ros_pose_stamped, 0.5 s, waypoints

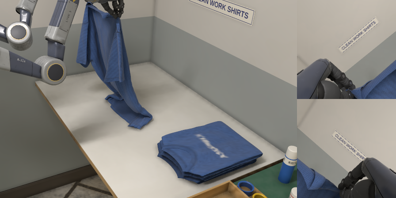R 676 -76 1312, 46 8 -89, 87 16 47, 0, tips 15 40 125, 24 50 126, 6 51 125, -10 43 56, -22 42 51. L 673 159 1312, 46 -6 -88, -87 12 -47, 0, tips 14 -39 125, 25 -48 125, 6 -50 126, -10 -43 56, -22 -42 51. Base. Camera 15 -1300 1692, 50 73 -47, 84 -54 7
right_pose: {position: {x: 0.6765, y: -0.0763, z: 1.3123}, orientation: {x: 0.623, y: 0.745, z: 0.181, w: 0.156}}
right_gripper: {position: 0.0000}
right_thumb: {thumb_x: 0.0147, thumb_y: 0.0402, thumb_z: 0.1249}
right_index: {index_x: 0.0237, index_y: 0.0496, index_z: 0.1255}
right_middle: {middle_x: 0.0060, middle_y: 0.0506, middle_z: 0.1253}
right_ring: {ring_x: -0.0100, ring_y: 0.0433, ring_z: 0.0559}
right_little: {little_x: -0.0217, little_y: 0.0416, little_z: 0.0512}
left_pose: {position: {x: 0.6730, y: 0.1589, z: 1.3124}, orientation: {x: -0.638, y: 0.731, z: -0.182, w: 0.159}}
left_gripper: {position: 0.0000}
left_thumb: {thumb_x: 0.0144, thumb_y: -0.0388, thumb_z: 0.1249}
left_index: {index_x: 0.0249, index_y: -0.0482, index_z: 0.1251}
left_middle: {middle_x: 0.0064, middle_y: -0.0496, middle_z: 0.1262}
left_ring: {ring_x: -0.0104, ring_y: -0.0431, ring_z: 0.0559}
left_little: {little_x: -0.0219, little_y: -0.0419, little_z: 0.0509}
base: {forward: 0.0000, left: 0.0000, turn_left: 0.000}

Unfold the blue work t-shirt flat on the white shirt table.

right_pose: {position: {x: 0.6770, y: -0.0760, z: 1.3585}, orientation: {x: 0.623, y: 0.745, z: 0.181, w: 0.157}}
right_thumb: {thumb_x: 0.0202, thumb_y: 0.0809, thumb_z: 0.1016}
right_index: {index_x: 0.0176, index_y: 0.0303, index_z: 0.1155}
right_middle: {middle_x: 0.0039, middle_y: 0.0324, middle_z: 0.1130}
right_ring: {ring_x: -0.0102, ring_y: 0.0436, ring_z: 0.0556}
right_little: {little_x: -0.0213, little_y: 0.0417, little_z: 0.0519}
left_pose: {position: {x: 0.6730, y: 0.1583, z: 1.3579}, orientation: {x: -0.638, y: 0.731, z: -0.182, w: 0.159}}
left_thumb: {thumb_x: 0.0206, thumb_y: -0.0793, thumb_z: 0.1016}
left_index: {index_x: 0.0166, index_y: -0.0292, index_z: 0.1151}
left_middle: {middle_x: 0.0034, middle_y: -0.0300, middle_z: 0.1129}
left_ring: {ring_x: -0.0105, ring_y: -0.0434, ring_z: 0.0558}
left_little: {little_x: -0.0214, little_y: -0.0418, little_z: 0.0510}
